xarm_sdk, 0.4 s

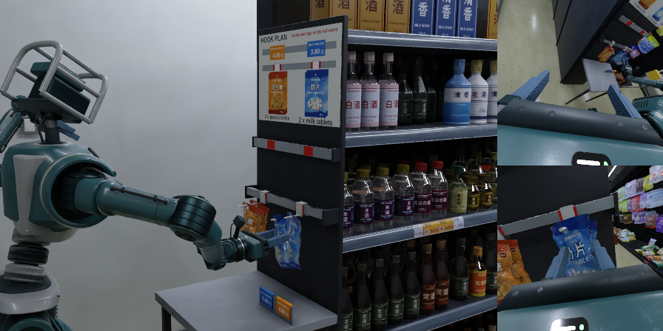R 580 -285 231, 99 0 13, 0 -100 -1, 46. L 184 466 484, 76 -43 -49, -32 -90 29, 110. Base. Camera -232 -1504 649, 50 85 -15, 86 -50 0
right.set_servo_cartesian([579.9, -284.7, 231.4, -4.1, -82.6, -175.9])
right.set_gripper_position(357)
left.set_servo_cartesian([184.0, 466.2, 484.5, 149.3, -55.5, 6.6])
left.set_gripper_position(850)
base.move(0.0, 0.0, 0.0)

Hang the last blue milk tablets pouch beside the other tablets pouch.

right.set_servo_cartesian([592.9, -284.1, 231.5, -2.3, -79.1, -168.7])
right.set_gripper_position(356)
left.set_servo_cartesian([183.9, 466.2, 484.5, 149.3, -55.5, 6.6])
base.move(-0.1, -0.1, 0.0)
